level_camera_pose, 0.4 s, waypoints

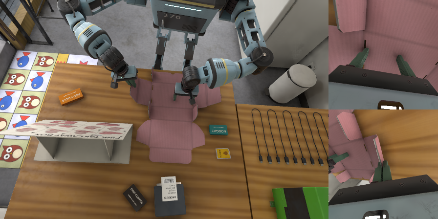R -93 809 497, 34 94 -2, -94 34 4, 2. L 170 874 463, 0 100 -1, -100 0 5, 80. Base. Camera 889, 7 91 41, 100 -8 0
R477702374534594498406534504002 L542719366500600499400500505080 B500500500

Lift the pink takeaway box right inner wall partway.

R491691374533594499406534503000 L543721366500600500400500505080
